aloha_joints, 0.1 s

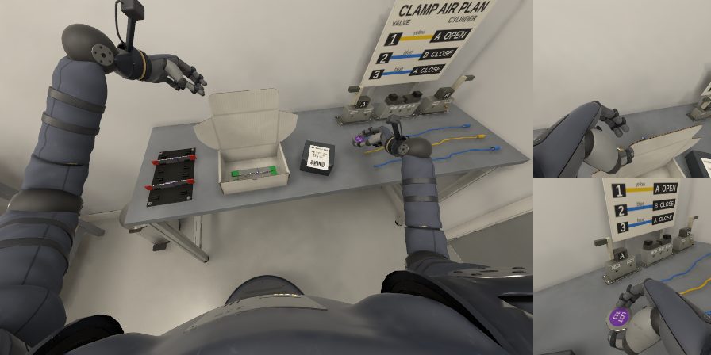R joints 10 31 16 97 36 -57 47, 603 -442 951, 52 46 -72, 71 -70 7, 40, tips 16 19 124, 23 70 125, 6 77 125, -10 42 56, -22 42 51. L joints 62 33 -32 95 63 -76 58, 637 115 1177, 3 -68 -73, -100 -5 0, 24, tips 15 -27 124, 24 -67 126, 7 -66 125, -10 -40 66, -21 -39 60. Torso joints 733. Camera 123 -9 1435, 58 -7 -81, -12 -99 0
[1.087, 0.575, -0.564, 1.655, 1.102, -1.325, 1.010, 0.25, 0.015, -0.027, 0.124, 0.024, -0.067, 0.126, 0.007, -0.066, 0.125, -0.010, -0.040, 0.066, -0.021, -0.039, 0.060, 0.178, 0.544, 0.283, 1.697, 0.624, -0.999, 0.826, 0.41, 0.016, 0.019, 0.124, 0.023, 0.070, 0.125, 0.006, 0.077, 0.125, -0.010, 0.042, 0.056, -0.022, 0.042, 0.051, 0.733]

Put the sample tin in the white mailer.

[1.086, 0.575, -0.563, 1.655, 1.102, -1.325, 1.010, 0.25, 0.015, -0.027, 0.124, 0.024, -0.066, 0.125, 0.007, -0.066, 0.125, -0.010, -0.040, 0.066, -0.021, -0.039, 0.060, 0.183, 0.522, 0.222, 1.772, 0.655, -1.040, 0.815, 0.26, 0.016, 0.035, 0.121, 0.023, 0.067, 0.124, 0.006, 0.066, 0.122, -0.010, 0.042, 0.056, -0.022, 0.042, 0.051, 0.733]
